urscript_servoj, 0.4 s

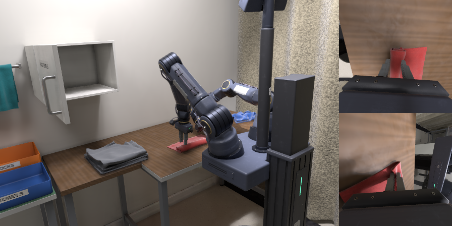R joints 6 83 18 49 -27 104 -67, 462 -130 25, -77 0 -64, -64 1 77, 5. L joints -6 46 9 112 -54 34 -30, 433 107 66, 9 0 -100, 100 -1 9, 31. Torso joints 536. Base. Camera -707 957 665, 80 -53 -28, -57 -82 -6
servoj([0.0973, 1.4493, 0.3223, 0.8478, -0.4647, 1.8187, -1.1699]) # right
rq_move(243) # right
servoj([-0.1056, 0.7945, 0.1590, 1.9570, -0.9470, 0.6005, -0.5274]) # left
rq_move(182) # left
set_torso([0.536])
set_base([0.000, 0.000, 0.0000])

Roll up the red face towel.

servoj([0.0974, 1.4489, 0.3221, 0.8486, -0.4651, 1.8176, -1.1697]) # right
rq_move(242) # right
servoj([-0.2052, 0.8266, 0.0163, 2.0215, -1.1272, 0.4262, -0.3211]) # left
rq_move(175) # left
set_base([0.000, 0.000, -0.0001])
